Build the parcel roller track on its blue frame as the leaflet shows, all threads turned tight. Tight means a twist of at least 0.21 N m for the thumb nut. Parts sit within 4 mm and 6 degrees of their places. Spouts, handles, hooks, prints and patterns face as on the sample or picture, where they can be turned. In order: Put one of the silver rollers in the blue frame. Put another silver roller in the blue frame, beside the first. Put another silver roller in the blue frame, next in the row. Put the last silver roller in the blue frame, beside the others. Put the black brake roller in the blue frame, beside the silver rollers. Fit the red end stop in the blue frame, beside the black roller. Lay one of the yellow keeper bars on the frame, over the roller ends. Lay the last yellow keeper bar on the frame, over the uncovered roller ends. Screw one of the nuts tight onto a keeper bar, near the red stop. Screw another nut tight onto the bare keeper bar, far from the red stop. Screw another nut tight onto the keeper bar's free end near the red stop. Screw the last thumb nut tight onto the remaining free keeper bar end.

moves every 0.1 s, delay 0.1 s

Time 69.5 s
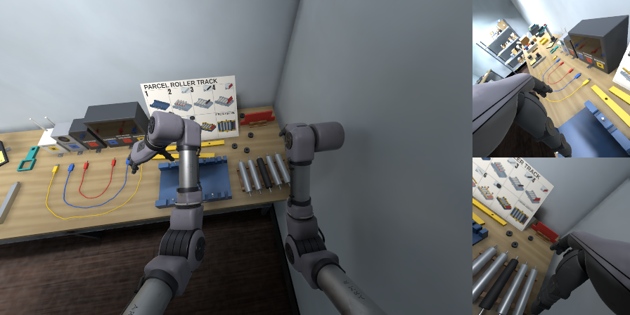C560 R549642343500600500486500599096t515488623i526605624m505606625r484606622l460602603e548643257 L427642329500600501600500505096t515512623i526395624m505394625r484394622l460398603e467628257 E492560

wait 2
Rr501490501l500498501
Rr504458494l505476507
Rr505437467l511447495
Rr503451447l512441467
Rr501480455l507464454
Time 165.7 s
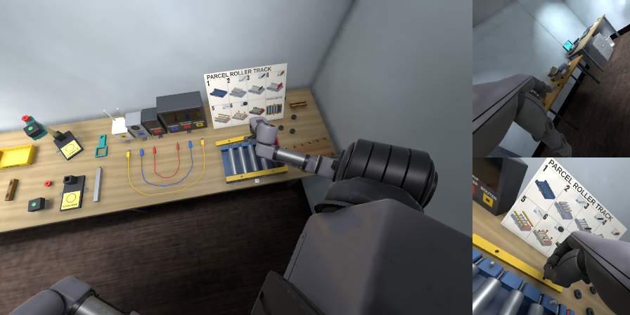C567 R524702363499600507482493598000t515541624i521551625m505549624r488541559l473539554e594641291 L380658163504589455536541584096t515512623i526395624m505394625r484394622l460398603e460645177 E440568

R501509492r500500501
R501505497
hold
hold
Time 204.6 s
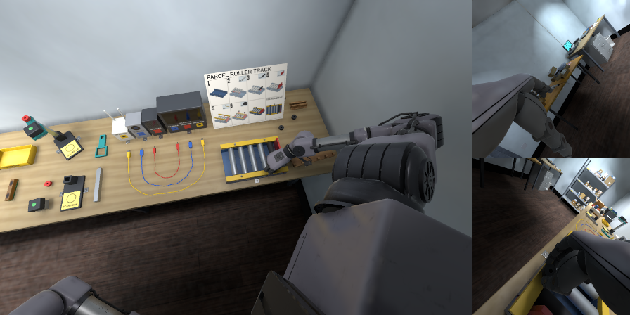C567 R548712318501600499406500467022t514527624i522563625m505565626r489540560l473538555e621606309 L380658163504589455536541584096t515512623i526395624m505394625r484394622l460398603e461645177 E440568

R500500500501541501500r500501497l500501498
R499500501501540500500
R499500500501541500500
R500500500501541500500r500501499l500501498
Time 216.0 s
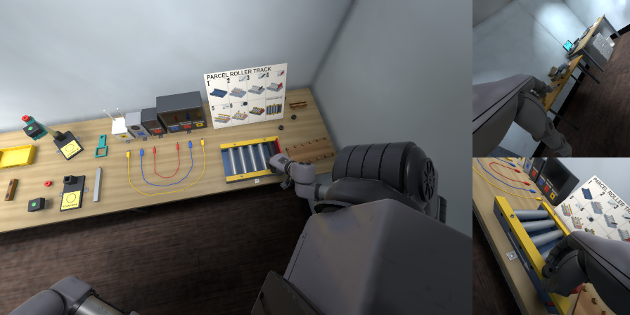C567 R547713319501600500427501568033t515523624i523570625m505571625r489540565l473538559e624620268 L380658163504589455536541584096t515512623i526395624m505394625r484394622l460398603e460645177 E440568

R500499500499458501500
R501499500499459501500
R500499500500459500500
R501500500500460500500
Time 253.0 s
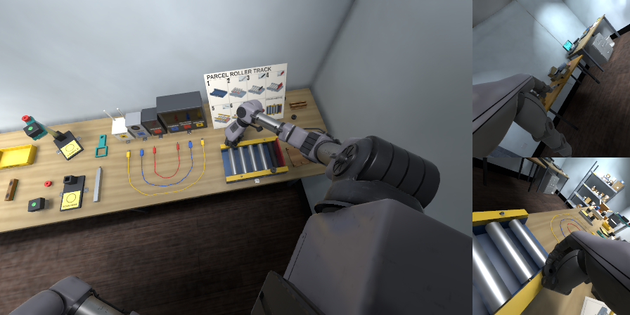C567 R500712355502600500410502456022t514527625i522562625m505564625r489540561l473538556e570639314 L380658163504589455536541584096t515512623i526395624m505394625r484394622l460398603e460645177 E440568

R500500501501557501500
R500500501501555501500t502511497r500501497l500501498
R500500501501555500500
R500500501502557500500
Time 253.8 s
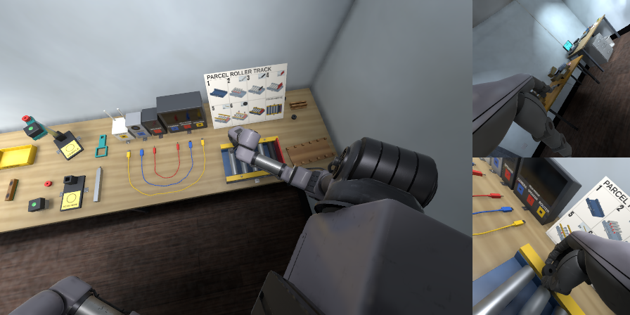C567 R499712356500600499461501592022t515527624i522563626m505565625r488542557l472540551e574651284 L380658163504589455536541584096t515512623i526395624m505394625r484394622l460398603e461645177 E440568

R500500501501558499500
R501500500501558498500
R501499500501559498500
R501499500500558498500
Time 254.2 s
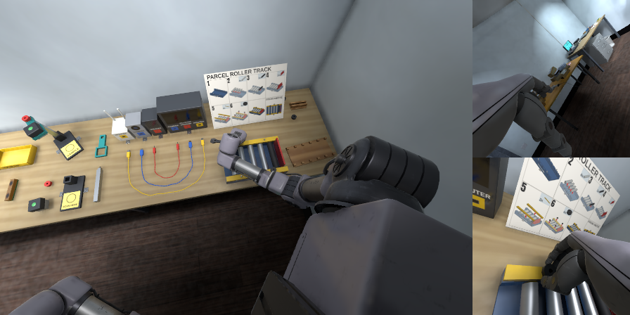C567 R500712356499600499542501591022t515527624i522563626m505564625r488543556l472540550e554653280 L380658163504589455536541584096t515512623i526395624m505394625r484394622l460398603e461645177 E440568

R500499500500558498500
R500499499500557498500
R500499499500551498500
R500499499500538499500
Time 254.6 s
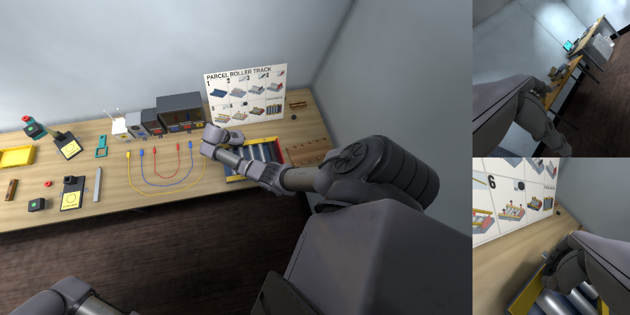C567 R500712356500600501595500532021t515527624i522563626m505564625r488543556l472540550e534649289 L380658163504589455536541584096t515512623i526395624m505394625r484394622l460398603e461645177 E440568

R500498499499520499500
hold
hold
hold
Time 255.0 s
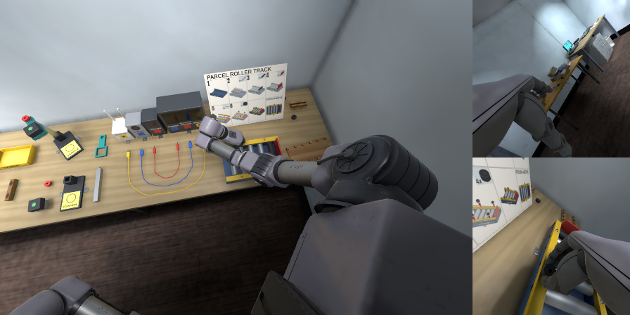C567 R500712356501600500600499507022t515527624i522563626m505564625r488543556l472540550e528645296 L380658163504589455536541584096t515512623i526395624m505394625r484394622l460398603e461645177 E440568

R499499499500497500500t500506499i500496499m500497499
R499499499500494500500t500501500i500499500m500499500
R499499499500491500500t500499500i500501500m500501500
R499499500500488500500
R499500500500478500500t500499500i500500499m500501500
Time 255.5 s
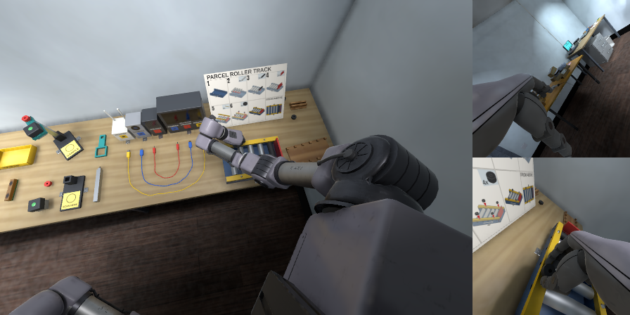C567 R500712356501600500599499514024t516526625i522564626m505565626r488543556l472540550e529645295 L380658163504589455536541584096t515512623i526395624m505394625r484394622l460398603e461645177 E440568

R499500500500468500500t500499500i500501500m500501500
R500501499499456500500t500496500i500504500m500505500
R499501499499448501500t499496500i501507500r500498504l500498504
R500501499500444501500t499498500r500499505l501497505
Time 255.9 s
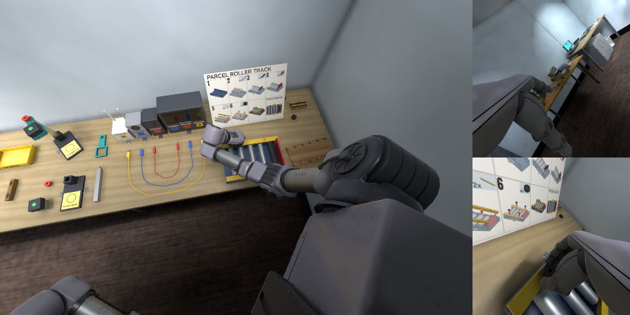C567 R500712356501600499583500555028t516524625i522567626m505568626r488543556l472540550e537650287 L380658163504589455536541584096t515512623i526395624m505394625r484394622l460398603e461645177 E440568

R500500499501441501500t500501500i500502500r500499505l501498506
R501500500501441501500t500501500r500499506l500499505
R500500500500441501500
R500500500500442501500r500499504l500500502
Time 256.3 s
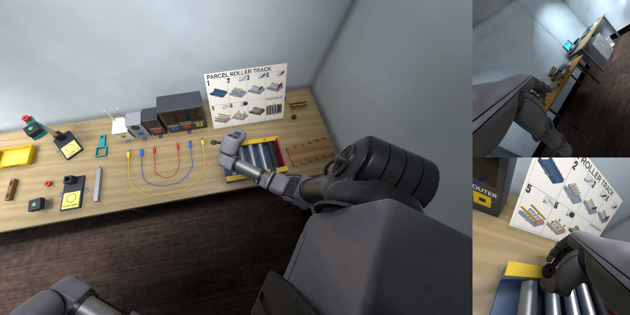C567 R499712356501600500516500599033t515523625i523571626m505571626r489541562l473537557e557653279 L380658163504589455536541584096t515512623i526395624m505394625r484394622l460398603e461645177 E440568

R500499499500443501500
R501499499499442501500
R501500500499442501500
R501500501499442501500
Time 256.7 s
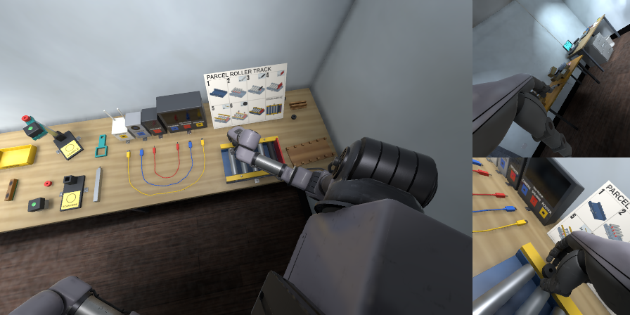C567 R500712355502600500438501579033t515523625i523571626m505571626r489540566l473537559e576650285 L380658163504589455536541584096t515512623i526395624m505394625r484394622l460398603e460645177 E440568

R501499500499446501500
R500499500498446501500
R501499500498444501500
R500498501498444501500
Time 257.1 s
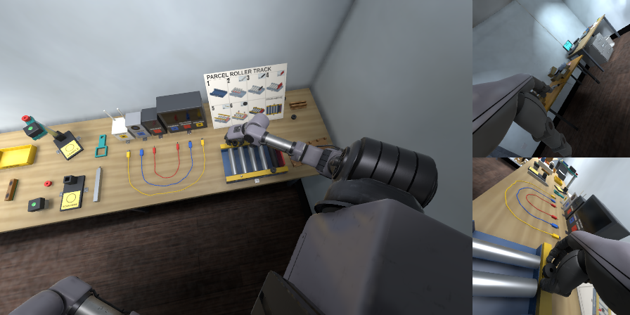C567 R500713355502600501400502509033t515523625i523571626m505571626r489540566l473537559e582642303 L380658163504589455536541584096t515512623i526395624m505394625r484394622l460398603e460645177 E440568

R500498500498443500500
R500498501498441500500
R500498501498441500500
R500499500498441499500
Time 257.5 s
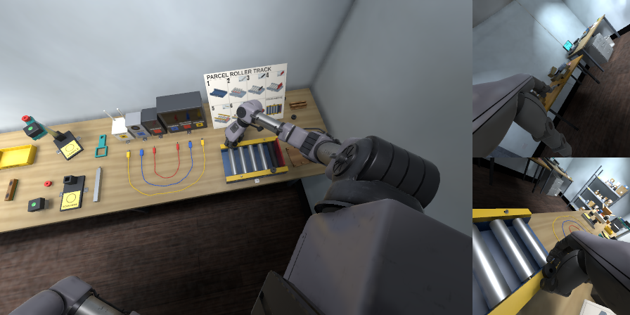C567 R500713355500600502425502434033t515523625i523571626m505571626r489540566l473537559e567639315 L380658163504589455536541584096t515512623i526395624m505394625r484394622l460398603e461645177 E440568

R499499500498442499500
R499498500498447499500
R499497500499454498500
R501498499499469498500
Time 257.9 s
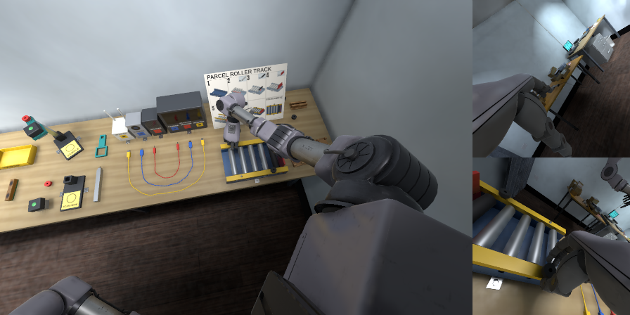C567 R500712356499600500504500400033t515523625i523571626m505571626r489540566l473537559e534635318 L380658163504589455536541584096t515512623i526395624m505394625r484394622l460398603e461645177 E440568

hold
R501499500500497499500
hold
hold
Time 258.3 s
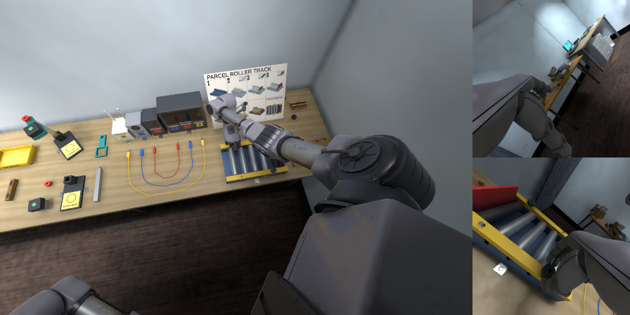C567 R501712356500600500524500403033t515523625i523571626m505571626r489540566l473537559e531635317 L380658163504589455536541584096t515512623i526395624m505394625r484394622l460398603e461645177 E440568

hold
hold
R500500500500503500500t500503500i500496500m500497500
R500500500500506500500t500506500i499494500m500494500
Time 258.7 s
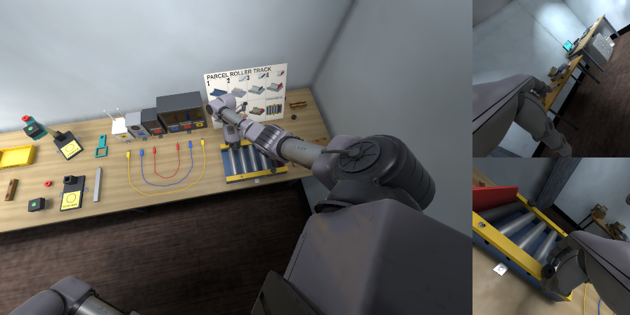C567 R501712356500600500524500403033t515523625i523571626m505571626r489540566l473537559e531635317 L380658163504589455536541584096t515512623i526395624m505394625r484394622l460398603e461645177 E440568

R500500500500509499500i499493500
R500500500500512500500t500500499i499493500m500494500
R500501499500521500500t500499500i499493500m500494500
R500501499500532500500t500503499i500497499m500499499
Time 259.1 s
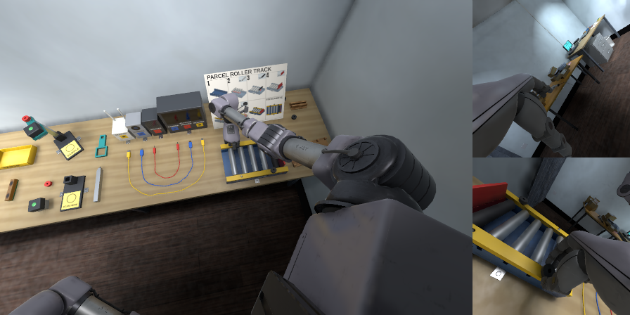C567 R501712355500600500508500400024t515525624i522564626m505565626r489540566l473537559e533635318 L380658163504589455536541584096t515512623i526395624m505394625r484394622l460398603e461645177 E440568

R500501501501544500500t501509498i500497498m500499498r500500499
R500500501501553501500t501514497i500496498m500497498r500500497l500500498
R500500500500557501500t501513497i499493498m500494498
R499500500500557501500r500500497l500500497
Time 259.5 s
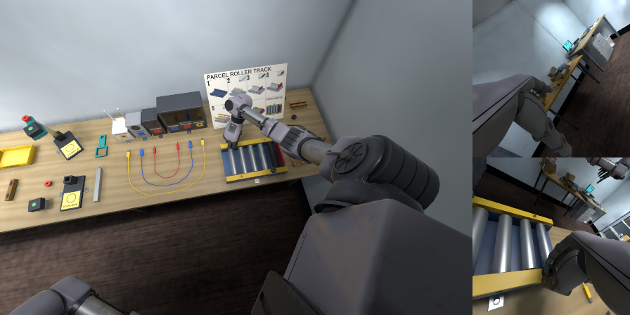C567 R501712355501600501446501416022t514527624i522563626m505565625r489540564l473537558e553639318 L380658163504589455536541584096t515512623i526395624m505394625r484394622l460398603e461645177 E440568

R499500500500559501500t502511498r500500497
R499500500501559501500r500500497l500500498
R499500500501557501500r500500497l500500498
R499501500501555501500
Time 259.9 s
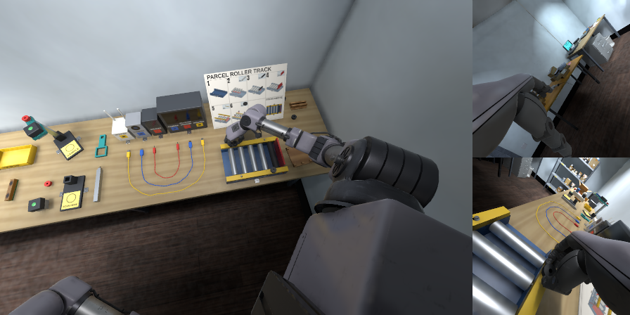C567 R500712355502600500401501483022t514527624i522563626m505565625r489540560l473537555e577640311 L380658163504589455536541584096t515512623i526395624m505394625r484394622l460398603e461645177 E440568

R499501501501556501500r500501497l500501498
R500500501501556500500
R500501501502557500500
R500501501502557499500r500501499l500501498
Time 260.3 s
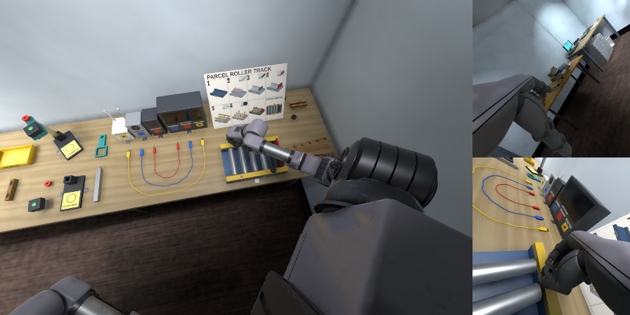C567 R500712355500600498419501559022t515527624i522563626m505565625r488541557l473538553e581646294 L380658163504589455536541584096t515512623i526395624m505394625r484394622l460398603e461645177 E440568

R500501500501558499500
R500501501501558499500
R500501501501558499500r500501499l500501499
R500500500501558498500
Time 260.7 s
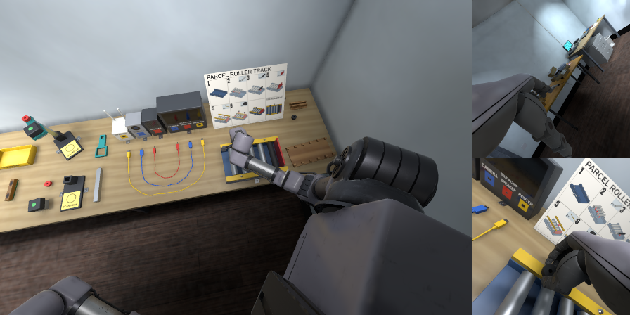C567 R499712356499600499489501599022t515527624i522563626m505565625r488542556l472539551e567652280 L380658163504589455536541584096t515512623i526395624m505394625r484394622l460398603e461645177 E440568

R500500500501558498500
R500500500501559498500
R501500500500559498500
R501500500500558499500
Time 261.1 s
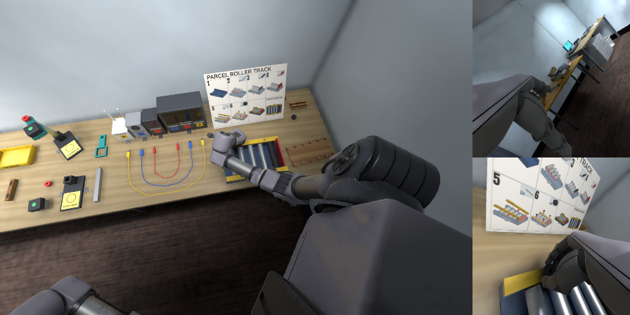C567 R500712356499600500566501575022t515527624i522563626m505565625r488543556l472540551e546653282 L380658163504589455536541584096t515512623i526395624m505394625r484394622l460398603e461645177 E440568

R501500499500553499500
R500500499500547498500
R500499499499531498500
R500499499499513499500
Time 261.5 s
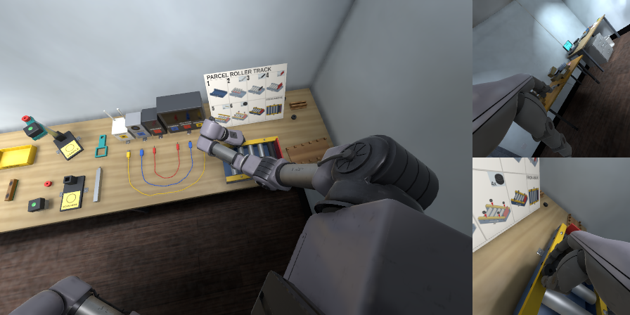C567 R500713356500600501599500513022t515527624i522563626m505565625r488543556l472540551e530646294 L380658163504589455536541584096t515512623i526395624m505394625r484394622l460398603e461645177 E440568

hold
hold
R499500499500497500500t501510497i500494498m500495498
R499500499500495500500t501504499i500497499m500498499
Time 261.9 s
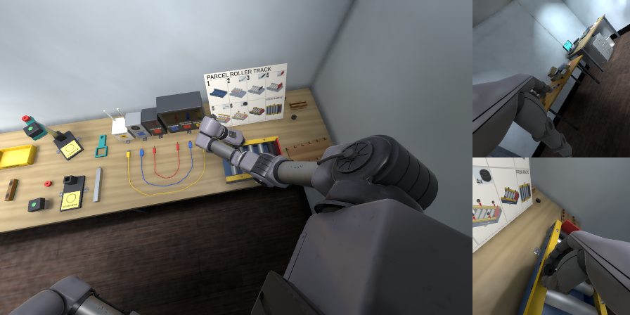C567 R500712356500600500600500507022t515527624i522563626m505565625r488543556l472540551e528645296 L380658163504589455536541584096t515512623i526395624m505394625r484394622l460398603e461645177 E440568

R500500499500492500500t500499500i500499500m500501500
R499500500499488500500i500501500
R499500500499478500500t499499500m500501500
R499500500500468500500t499499500i500501500m500501500
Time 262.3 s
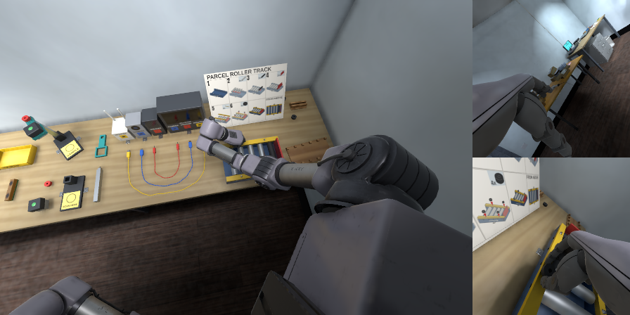C567 R500712356500600499598500522025t516526625i522565626m505566626r488543556l472540551e529646294 L380658163504589455536541584096t515512623i526395624m505394625r484394622l460398603e461645177 E440568

R500501499500456500500t500497500i500502500m500502500
R500501499500447501500t500495500i501506500m500505500r500499502l500499502
R500500499500442501500t500497500i501507499r500499505l500499504
R500500499501442501500t500499500i500504500m500502500r500498507l500499504
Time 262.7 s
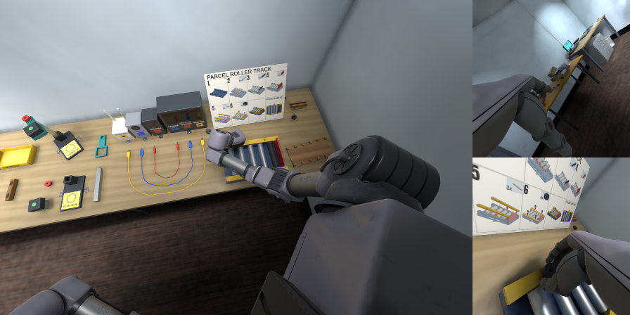C567 R500713356500600499564501577033t515522625i522569626m505570626r488542557l472539552e541651284 L380658163504589455536541584096t515512623i526395624m505394625r484394622l460398603e461645177 E440568

R500500500501442501500t500501500i500500499r500498506l500499505
R500500500500441501500i500498500r500499505l500499504
R500500500500443501500i500499500l500499504
R500500500500442501500
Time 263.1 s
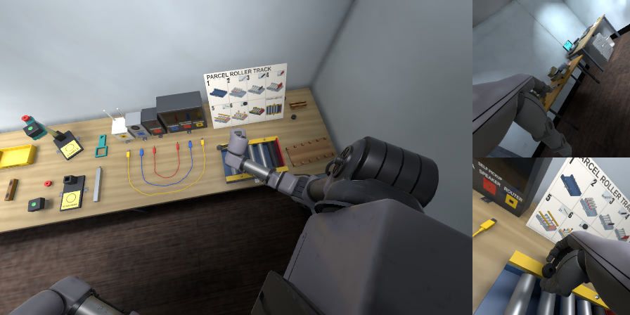C567 R499713356501600500485501599033t515522625i523571625m505571626r489540565l473538558e562653279 L380658163504589455536541584096t515512623i526395624m505394625r484394622l460398603e460645177 E440568

R501499499499443501500r500500501
R501499500499443501500
R500499500499443502500
R500499500499443502500
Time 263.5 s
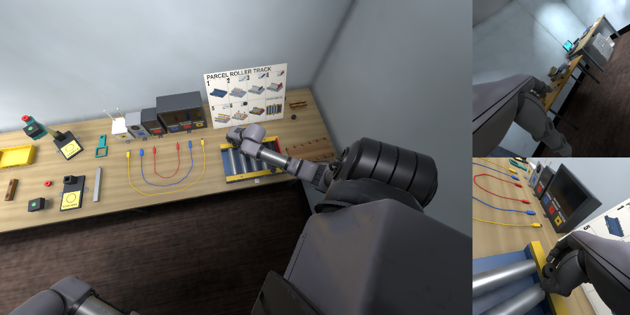C567 R500713355502600500417501556033t515523625i523571625m505571626r489540566l473538559e579648289 L380658163504589455536541584096t515512623i526395624m505394625r484394622l460398603e460645177 E440568

R501499500498445501500
R501499500498444500500
R500498501498443501500
R500498501498443501500
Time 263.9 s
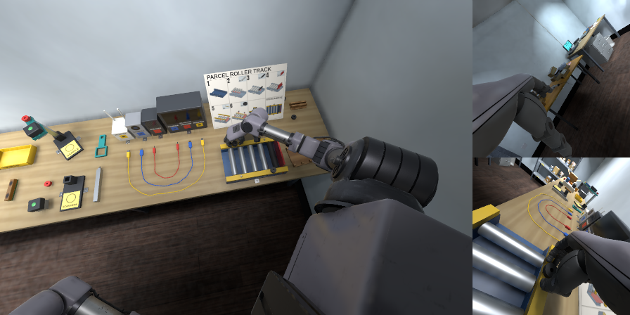C567 R500713355502600501402502479033t515523625i523571625m505571626r489540566l473538559e580641307 L380658163504589455536541584096t515512623i526395624m505394625r484394622l460398603e460645177 E440568

R500498501498443501500
R500498500498442500500
R500498500499441500500
R499498500499442499500
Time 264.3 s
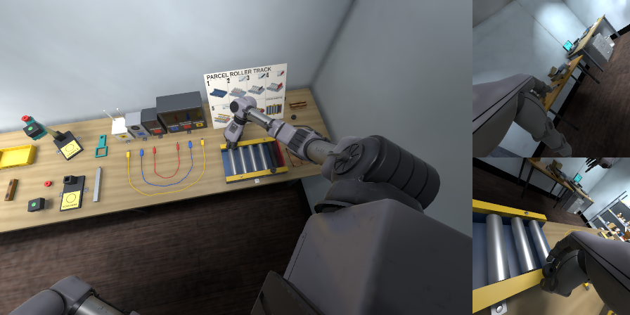C567 R501713355500600501449501414033t515523625i523571625m505571626r489540566l473538559e559639317 L380658163504589455536541584096t515512623i526395624m505394625r484394622l460398603e461645177 E440568

R500499500499447498500
R499498500499452498500
R500498500499469498500
hold
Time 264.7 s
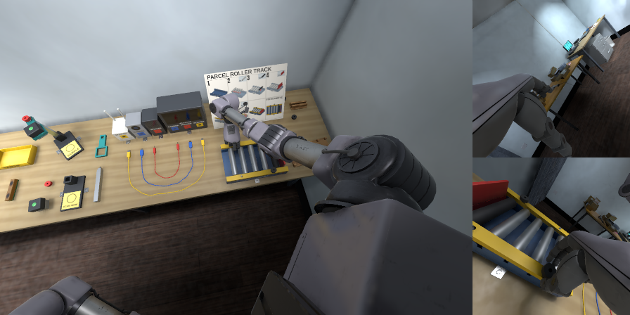C567 R500713356499600500518500402033t515523625i523571625m505571626r489540566l473538559e534635318 L380658163504589455536541584096t515512623i526395624m505394625r484394622l460398603e461645177 E440568

R501499500500497499500
hold
hold
hold
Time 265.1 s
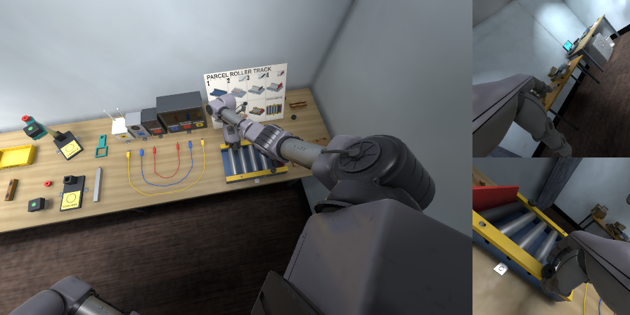C567 R501712356500600500524500403033t515523625i523571625m505571626r489540566l473538559e530635317 L380658163504589455536541584096t515512623i526395624m505394625r484394622l460398603e461645177 E440568

hold
R500500500500503500500t500503500i500497500m500496500
R499500500500506500500t500505500i499494500m500494500
R500500500500509500500t500505500m500494500
R500500500500512500500t500500499i499494500m500494500
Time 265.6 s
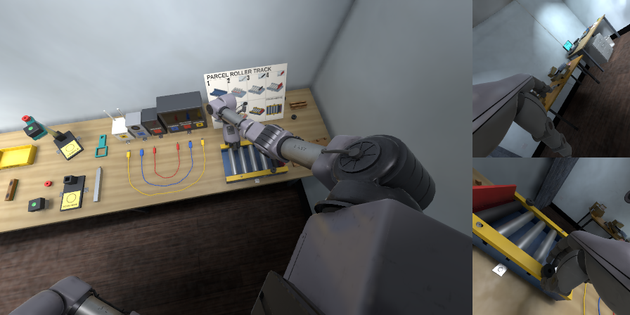C567 R500712356500600500520500402028t515525625i522568626m505568626r489540566l473538559e531635317 L380658163504589455536541584096t515512623i526395624m505394625r484394622l460398603e461645177 E440568

R501501499500521500500t500499500i499494500m500494500
R500501499500532500500t500503499i500499499m500498499
R500500501500544500500t501509499i500499499m500498498r500500499l500500499
R500500501500552500500t501514497i500497498m500496497r500500497l500500497
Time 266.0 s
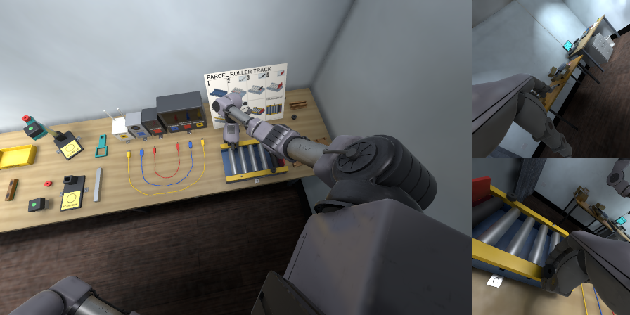C567 R500713355501600500490500401024t515524625i522563626m505563626r489540566l473538559e540637318 L380658163504589455536541584096t515512623i526395624m505394625r484394622l460398603e461645177 E440568

R500500500500557501500t501513497i500495498m500494497
R500500499501558501500i500494498m500493497r500500497l500500498
R499500499501558501500r500500497l500500498
R499500499500558501500r500500497l500500498
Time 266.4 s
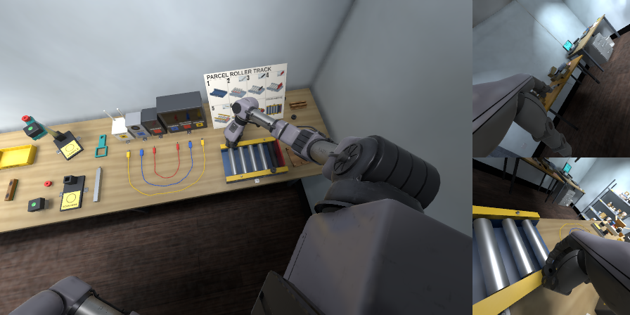C567 R500713355502600500423502437022t514527624i522564625m505565625r489540563l473538557e566639315 L380658163504589455536541584096t515512623i526395624m505394625r484394622l460398603e460645177 E440568

R499500500500558501500t502511497m500493498r500500497l500500498
R499500500501557501500
R499500500502557501500i500495499r500501497l500501498
R499500500502556500500
